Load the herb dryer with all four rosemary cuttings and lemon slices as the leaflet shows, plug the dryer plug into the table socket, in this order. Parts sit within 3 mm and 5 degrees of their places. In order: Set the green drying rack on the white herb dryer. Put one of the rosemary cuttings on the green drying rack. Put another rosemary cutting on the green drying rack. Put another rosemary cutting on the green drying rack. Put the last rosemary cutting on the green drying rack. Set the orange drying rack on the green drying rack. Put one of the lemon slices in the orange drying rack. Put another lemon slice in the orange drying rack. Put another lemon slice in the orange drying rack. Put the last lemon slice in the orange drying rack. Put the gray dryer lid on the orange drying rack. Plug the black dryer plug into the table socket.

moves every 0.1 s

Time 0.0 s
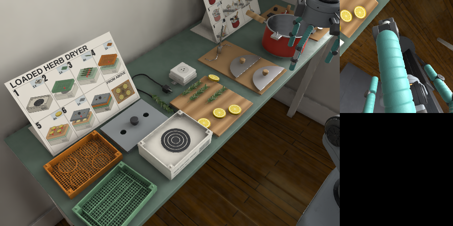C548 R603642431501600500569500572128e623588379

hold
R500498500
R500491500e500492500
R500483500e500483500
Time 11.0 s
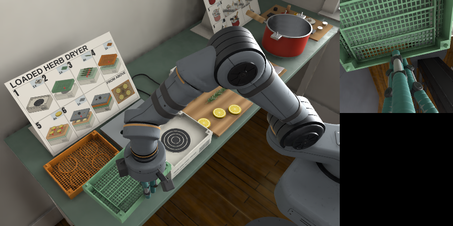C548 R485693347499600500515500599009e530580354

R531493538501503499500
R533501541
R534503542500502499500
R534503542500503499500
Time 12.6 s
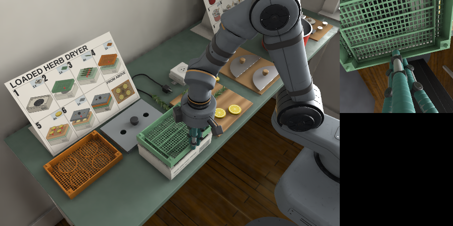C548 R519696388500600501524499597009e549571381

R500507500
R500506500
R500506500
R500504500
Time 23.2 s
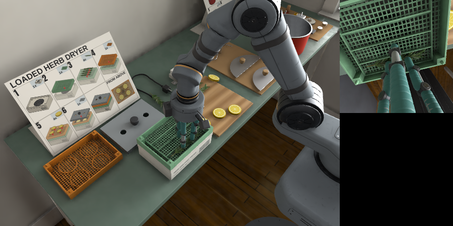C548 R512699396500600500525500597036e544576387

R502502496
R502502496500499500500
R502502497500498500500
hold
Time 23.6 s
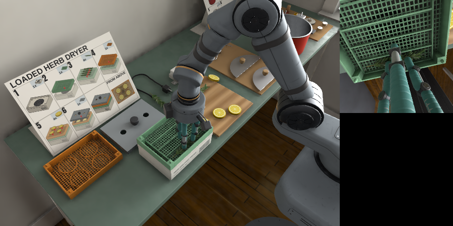C548 R512699395500600500523500597036e544576386

hold
hold
R501489499500501500505
R501478502500503500500
R501474515500510500500
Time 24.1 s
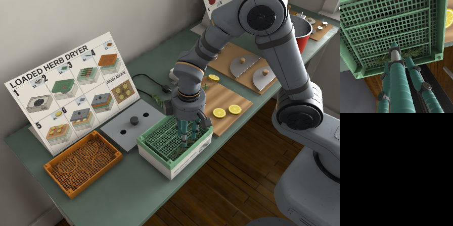C548 R512694396500600500525500597041e548573385

R502478531500516500500
R502487545500519500500
R502496553500519500500
R501500554500519500500
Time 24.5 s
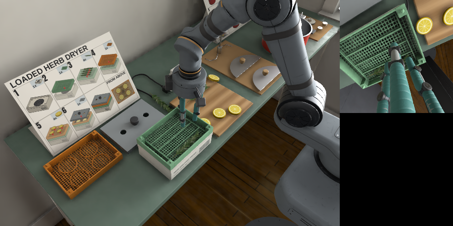C548 R513688413500600500549500587041e552573393

R501501554500518500500
R502501554500518500500
R502504554501518500500
R501510552501518500500
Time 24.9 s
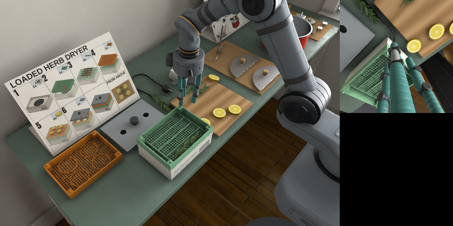C548 R514689437500600499572500570041e551580407

R501516550501519500500
R501522549501519500500
R501526547501518501500
R501528545502517501500
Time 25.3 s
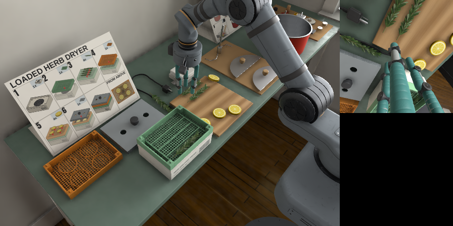C548 R515698458501600498588500547041e548592422

R501527543502517501500
R500523535501514501500
R500517526501510501500
R499508514
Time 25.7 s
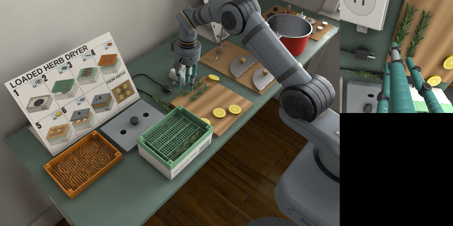C548 R516708473501600498596500527041e548606433

R499502504502501500500
hold
hold
R500507501500501500500
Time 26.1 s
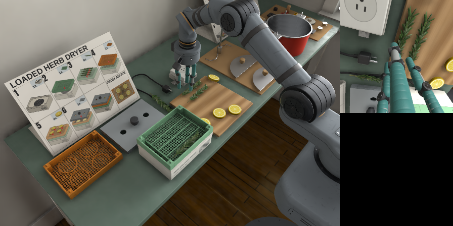C548 R516709474501600500597499526041e547607433

R501513501
R500515500
R500512500
R500510500
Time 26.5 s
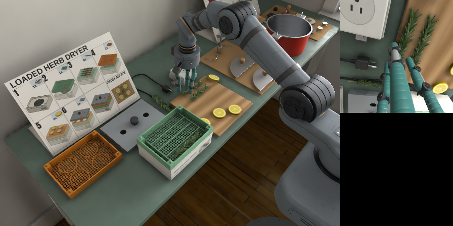C548 R516714475501600500597499525041e547610434

R500507500
R500504500
hold
hold
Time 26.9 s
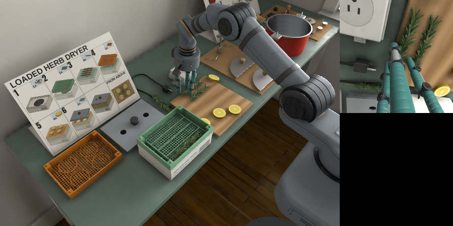C548 R516716475501600500597499525041e546611435

hold
R500500500500500500490
hold
hold
hold
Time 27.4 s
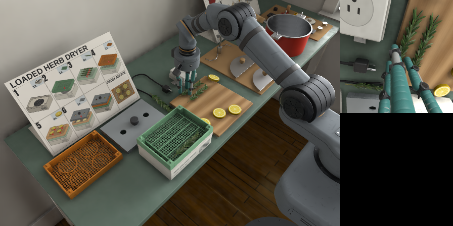C548 R516716475501600500597499525032e546611435

hold
hold
R500489500
R499477498
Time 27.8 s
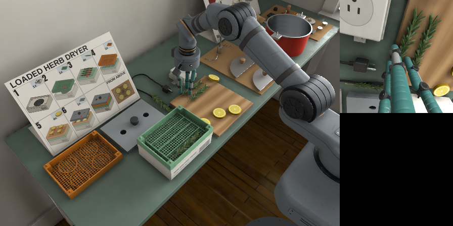C548 R516715475501600500597499525032e547610434

R496469488
R491467476
R486471466500499500500
R484477459
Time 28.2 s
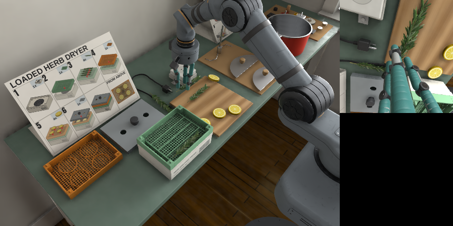C548 R512701466500600500597500525032e546598426

R483480455
R483481455
R484481455499499499500
R483482455
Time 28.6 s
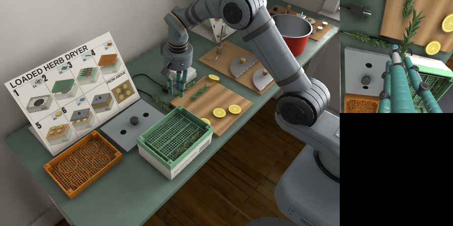C548 R505692446500600501596500526032e543588412

R483485454
R483489453
R482493453499499500500
R482497453
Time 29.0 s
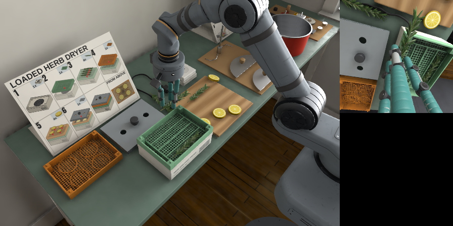C548 R497687426500600500596500527032e540582399

R482501454
R483504458500499500500
R488507469
R493509480
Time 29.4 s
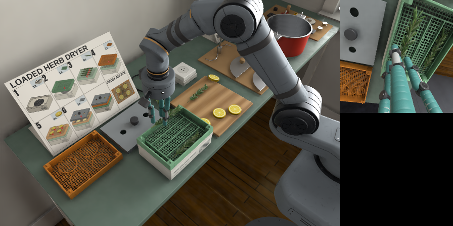C548 R490689408500600501596500528032e535581389

R496507491499500500500
hold
R500500500
hold
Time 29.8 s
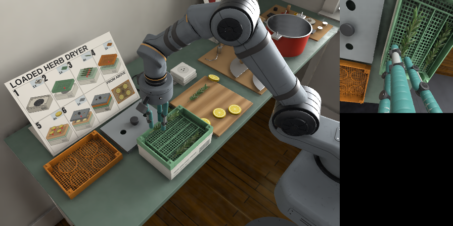C548 R489690406500600500596500528032e534582388

R500501500500499500500
R501508500500497500500
R501515501500496500500
R501517501500497500500
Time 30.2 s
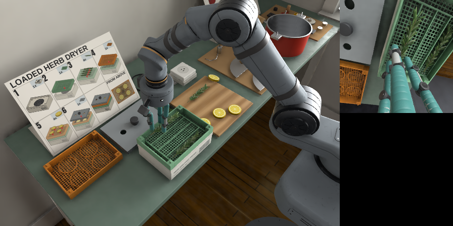C548 R489694406500600500595500532032e533583388

R500516501
R500512501
R499508501
R500504500
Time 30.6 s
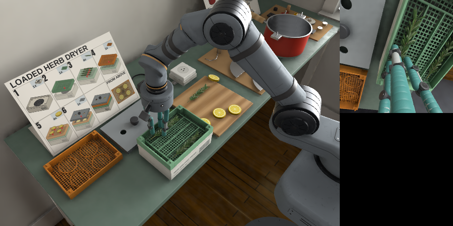C548 R489699406500600500595500533032e530586390

hold
R500500500
hold
R500500500500500500504
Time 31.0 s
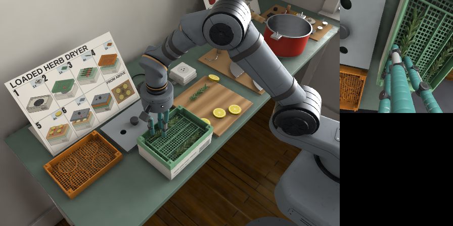C548 R489700406500600500595500533032e530586390

hold
R500500500
hold
hold
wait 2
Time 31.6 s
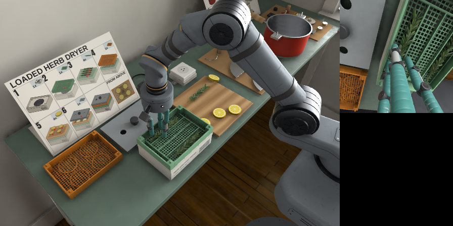C548 R489700406500600500595500533036e530586390

R500496500
R501494500
R505496501501501500500
R511499501500503500500
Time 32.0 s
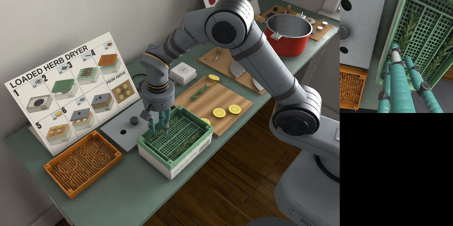C548 R491698407500600501595500532036e532585389

R513500500500504500500
R512501501500504500500
R507503500
R502505500
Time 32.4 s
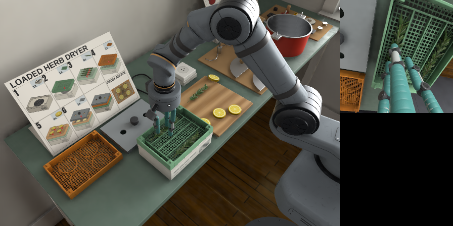C548 R495699407500600500596500527036e534583390

R500504500
R499502501
R498502502
R497502503500499499500
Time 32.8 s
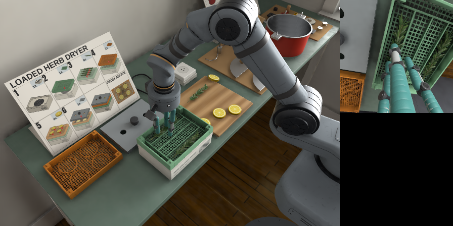C548 R494699407500600500596500527036e533583390

hold
R498502502
hold
hold
hold
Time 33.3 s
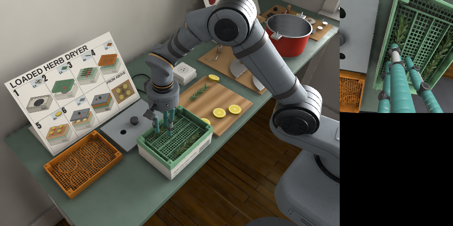C548 R494699408500600500596500528036e533584390

R500490500500499500511
R500479503501498499500
R499474514503495498500
R497477527504491496500
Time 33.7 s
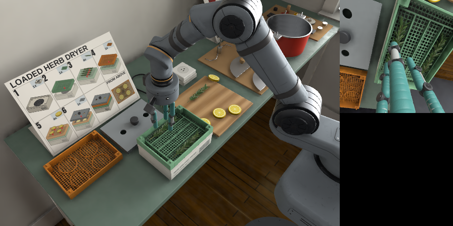C548 R494692410501600502595498532047e536581390

R496490541505490495500
R495504549505490495500
R495514551505490495500
R494518549505490495500
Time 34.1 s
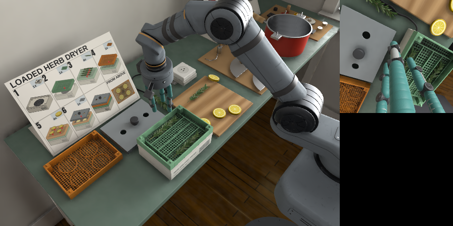C548 R492691430508599510588488546046e532589398

R494521548505490495500
R495523547505490495500
R495526544505490495500
R496528538505490496500
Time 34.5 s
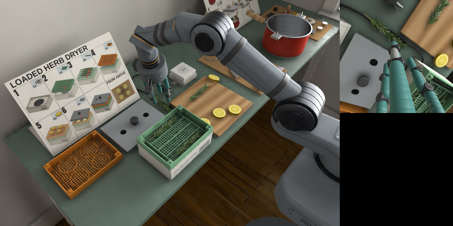C548 R490701450515597517579478557046e525606408

R497526527504492497500
R498521517503495498500
R498512508502497499500
hold
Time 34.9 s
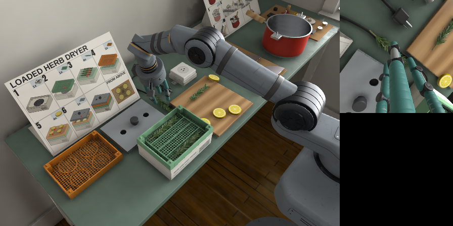C548 R489710458517596522573473563046e523617411

hold
hold
R500506502
R501513504501499500500
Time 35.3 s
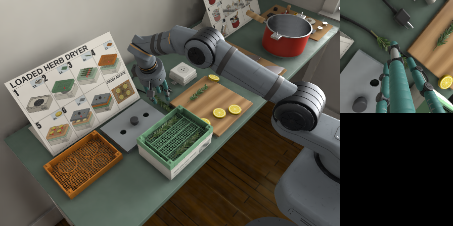C548 R489711458517596522573473563046e522618411

R502514504
R502512503
R502509502
R501507502
